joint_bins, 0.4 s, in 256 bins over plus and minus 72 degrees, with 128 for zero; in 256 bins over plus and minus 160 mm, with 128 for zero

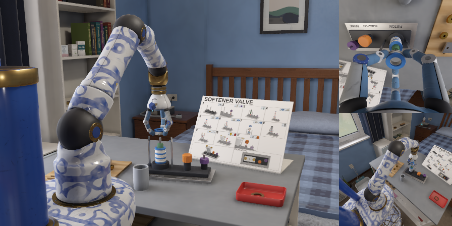R joints 6 38 16 82 -12 62 -58, 590 45 175, 0 -1 -100, 34 94 0, 38, tips 0 -26 146, 23 14 146, -24 14 146. Torso joints 564. Base. Camera -643 -573 510, 89 42 -19, 42 -91 -2

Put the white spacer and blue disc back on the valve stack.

128 131 127 130 127 123 129 41 128 128 128 128 128 128 128 128 128 128 128 128 128
